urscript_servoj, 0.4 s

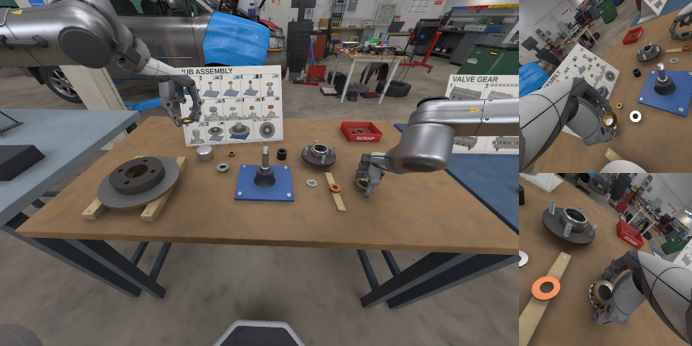R joints 108 86 -111 124 -115 60 -97, 538 -318 16, 0 0 -100, 97 -25 0, 65, tips 12 10 134, 26 92 136, 7 91 135, -11 43 72. L joints 105 84 -79 125 98 -59 33, 578 213 210, 0 0 -100, -82 57 0, 29, tips 14 -25 134, 26 -71 136, 7 -71 136, -11 -47 60. Torso joints 528. Base. Camera 138 2 413, 74 2 -67, 3 -100 0
servoj([1.8916, 1.5032, -1.9288, 2.1567, -2.0122, 1.0391, -1.6927]) # right
rq_move(94) # right
set_thumb([0.012, 0.010, 0.134]) # right
set_index([0.026, 0.092, 0.136]) # right
set_middle([0.007, 0.091, 0.135]) # right
set_ring([-0.011, 0.043, 0.072]) # right
servoj([1.8333, 1.4631, -1.3816, 2.1770, 1.7160, -1.0306, 0.5772]) # left
rq_move(183) # left
set_thumb([0.014, -0.025, 0.134]) # left
set_index([0.026, -0.071, 0.136]) # left
set_middle([0.007, -0.071, 0.136]) # left
set_ring([-0.011, -0.047, 0.060]) # left
set_torso([0.528])
set_base([0.000, 0.000, 0.0000])

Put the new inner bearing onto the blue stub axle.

servoj([1.8905, 1.5035, -1.9288, 2.1571, -2.0136, 1.0389, -1.6919]) # right
rq_move(114) # right
set_thumb([0.013, 0.016, 0.134]) # right
set_index([0.026, 0.087, 0.136]) # right
set_middle([0.007, 0.087, 0.135]) # right
rq_move(219) # left
set_thumb([0.012, -0.037, 0.131]) # left
set_index([0.024, -0.063, 0.134]) # left
set_middle([0.007, -0.067, 0.134]) # left
set_base([0.000, 0.000, 0.0001])
